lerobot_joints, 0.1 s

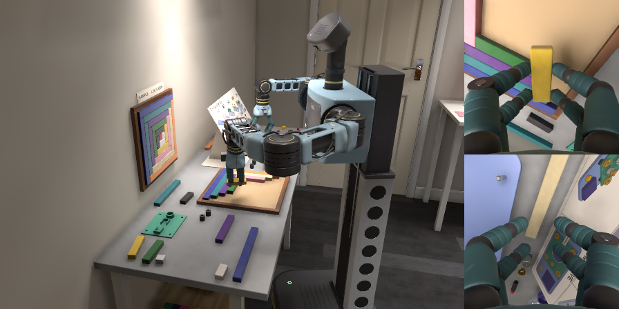R joints 97 125 -96 137 87 -92 9, 242 -441 91, 0 0 -100, 100 6 0, 28, tips 19 -22 131, 19 22 131, -19 22 131, -19 -22 131. L joints 90 43 -95 119 90 -70 -10, 396 58 82, 2 -26 -96, -7 96 -26, 20, tips 18 18 130, 19 -18 131, -19 -18 131, -19 18 131. Torso joints 632. Base. Camera 442 1252 675, -3 -92 -38, -100 4 -1
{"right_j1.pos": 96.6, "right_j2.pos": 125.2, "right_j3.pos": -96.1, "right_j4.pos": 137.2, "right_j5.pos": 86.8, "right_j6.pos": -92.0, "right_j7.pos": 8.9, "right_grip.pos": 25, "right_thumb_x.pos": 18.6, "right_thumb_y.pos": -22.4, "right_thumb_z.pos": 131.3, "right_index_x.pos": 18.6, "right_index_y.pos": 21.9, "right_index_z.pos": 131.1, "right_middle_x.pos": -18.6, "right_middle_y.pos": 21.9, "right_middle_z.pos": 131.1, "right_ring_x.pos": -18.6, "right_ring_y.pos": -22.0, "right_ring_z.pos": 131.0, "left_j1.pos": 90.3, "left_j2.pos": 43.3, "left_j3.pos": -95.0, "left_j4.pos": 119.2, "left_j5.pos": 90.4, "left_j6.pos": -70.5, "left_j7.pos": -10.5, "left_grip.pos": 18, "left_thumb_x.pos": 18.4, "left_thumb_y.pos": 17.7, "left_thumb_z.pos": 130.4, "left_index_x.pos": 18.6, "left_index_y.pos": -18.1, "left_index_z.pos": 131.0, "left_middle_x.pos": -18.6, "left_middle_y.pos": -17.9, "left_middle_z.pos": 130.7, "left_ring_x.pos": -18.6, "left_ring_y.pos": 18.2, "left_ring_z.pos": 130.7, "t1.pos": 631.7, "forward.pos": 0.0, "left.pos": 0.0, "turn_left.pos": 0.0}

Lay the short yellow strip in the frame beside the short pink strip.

{"right_j1.pos": 96.6, "right_j2.pos": 125.3, "right_j3.pos": -96.2, "right_j4.pos": 137.2, "right_j5.pos": 86.7, "right_j6.pos": -91.9, "right_j7.pos": 8.8, "right_grip.pos": 25, "right_thumb_x.pos": 18.6, "right_thumb_y.pos": -22.1, "right_thumb_z.pos": 131.2, "right_index_x.pos": 18.6, "right_index_y.pos": 21.8, "right_index_z.pos": 131.3, "right_middle_x.pos": -18.6, "right_middle_y.pos": 21.8, "right_middle_z.pos": 131.3, "right_ring_x.pos": -18.6, "right_ring_y.pos": -22.8, "right_ring_z.pos": 131.4, "left_j1.pos": 88.7, "left_j2.pos": 32.9, "left_j3.pos": -94.5, "left_j4.pos": 117.8, "left_j5.pos": 91.8, "left_j6.pos": -67.2, "left_j7.pos": -16.0, "left_grip.pos": 5, "left_thumb_x.pos": 18.4, "left_thumb_y.pos": 14.1, "left_thumb_z.pos": 129.2, "left_index_x.pos": 18.6, "left_index_y.pos": -12.1, "left_index_z.pos": 129.5, "left_middle_x.pos": -18.6, "left_middle_y.pos": -11.8, "left_middle_z.pos": 129.2, "left_ring_x.pos": -18.6, "left_ring_y.pos": 13.0, "left_ring_z.pos": 129.2, "t1.pos": 632.1, "forward.pos": -0.2, "left.pos": -0.2, "turn_left.pos": 0.0}
